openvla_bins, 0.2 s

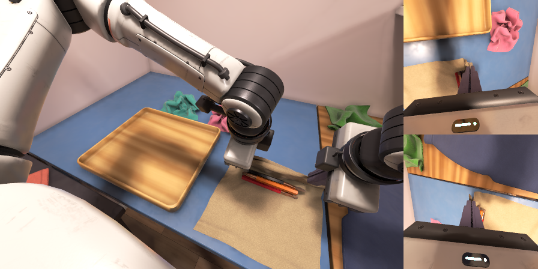R 266 104 393, 19 39 90, -38 88 -30, 2. L 113 56 446, 19 39 90, 38 -87 30, 2. Base. Head 32 42. Camera 397, 0 -74 -67

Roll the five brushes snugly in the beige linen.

125 134 122 143 133 122 7 124 134 123 144 133 122 7 128 128 128 128 128
